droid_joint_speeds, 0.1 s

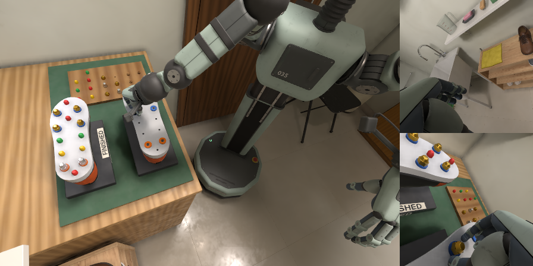R joints 133 -9 -30 107 12 -35 88, 425 -437 190, 0 0 -100, -36 -93 0, 15, tips 11 20 104, 12 59 105, 6 36 57, -8 35 50. L joints 150 21 49 97 56 -17 -17, 546 136 379, 0 0 -100, -100 0 0, 81, tips 13 10 103, 18 -89 104, 3 -89 105, -11 -90 102. Torso joints 811. Base. Camera 750 -158 737, -53 -8 -84, -38 91 15

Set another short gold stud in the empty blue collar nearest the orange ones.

[0.19, -0.09, -0.10, 0.40, -0.22, 0.78, -0.78, 0.81, 0.000, 0.000, 0.000, 0.000, 0.000, 0.000, -0.010, 0.005, 0.024, 0.000, 0.000, 0.000, -0.01, -0.01, 0.00, -0.02, 0.00, 0.00, 0.00, 0.00, 0.000, 0.000, 0.000, 0.000, 0.000, 0.000, 0.000, 0.000, 0.000, 0.000, 0.000, 0.000, 0.000, 0.000, 0.000, 0.00]
